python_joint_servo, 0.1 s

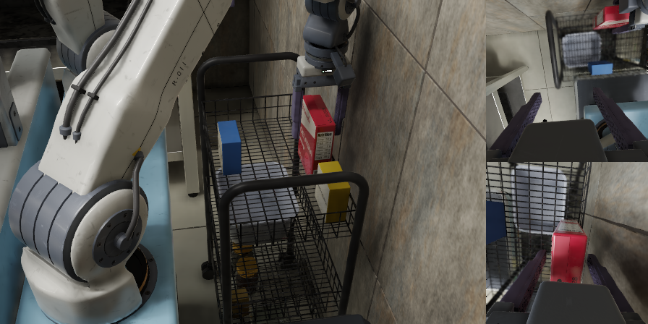R joints -44 41 88 1 52 -46, 630 159 584, -1 0 -100, 100 0 -1, 64. L joints 31 -13 120 0 73 -31, 492 314 788, 0 0 -100, 0 -100 0, 80. Torso joints 353. Camera 384 -595 1129, 12 78 -62, 99 -15 0
right.servo_j([-0.773, 0.708, 1.531, 0.011, 0.908, -0.806])
right.gripper.move(0.064)
left.servo_j([0.549, -0.233, 2.097, 0.000, 1.278, -0.549])
left.gripper.move(0.080)
torso.move(0.353)

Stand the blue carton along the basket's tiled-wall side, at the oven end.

right.servo_j([-0.772, 0.690, 1.515, 0.010, 0.942, -0.806])
